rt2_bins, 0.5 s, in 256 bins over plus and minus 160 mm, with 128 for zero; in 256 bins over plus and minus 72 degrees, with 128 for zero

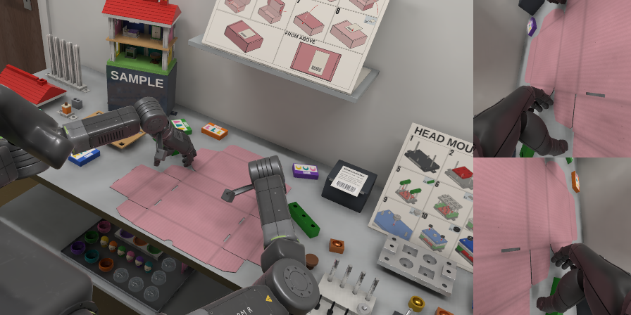R 726 -175 22, 21 -44 -87, 76 63 -14, 70, tips 15 5 125, 19 91 125, 4 89 125, -12 90 122, -28 92 108. L 726 164 22, 14 36 -92, -75 64 14, 71, tips 15 -4 125, 19 -91 125, 4 -90 125, -12 -90 122, -28 -92 108. Base. Camera -128 -418 793, 75 33 -58, 48 -87 13

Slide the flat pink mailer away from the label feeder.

0 76 130 127 128 128 128 70 128 128 128 129 127 128 128 128 128 128 128 128 128 128 128 76 129 128 128 128 128 69 128 128 128 129 129 127 128 128 128 128 128 128 128 128 128 128 128 128
